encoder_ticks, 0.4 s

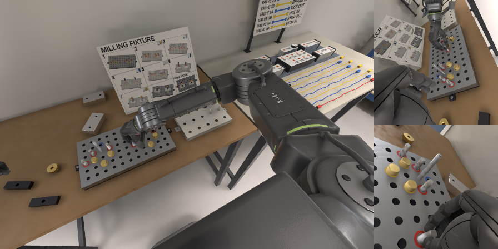R joints 80 30 -106 103 45 -40 49, 507 4 53, 4 3 -100, 70 71 5, 3, tips 13 31 104, 20 47 105, 5 46 105, -9 36 47, -18 35 43. L joints 104 87 -103 110 118 -64 -49, 429 338 209, 0 0 -100, -42 91 0, 81, tips 13 10 103, 18 -89 104, 3 -90 105, -11 -90 102, -24 -88 86. Torso joints 769. Base. Camera 121 -32 582, 55 -28 -79, -45 -89 0
2955,2392,845,3218,2557,1588,2606,3,13,31,104,20,47,105,5,46,105,-9,36,47,-18,35,43,3232,3035,875,3295,3386,1321,1494,81,13,10,103,18,-89,104,3,-90,105,-11,-90,102,-24,-88,86,769,0,0,2048

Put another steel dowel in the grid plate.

2989,2403,853,3245,2596,1568,2595,8,13,29,104,21,49,105,5,48,105,-9,36,47,-17,35,44,3232,3035,875,3295,3386,1321,1494,81,13,10,103,18,-89,104,3,-90,105,-11,-90,102,-24,-88,86,769,0,0,2048
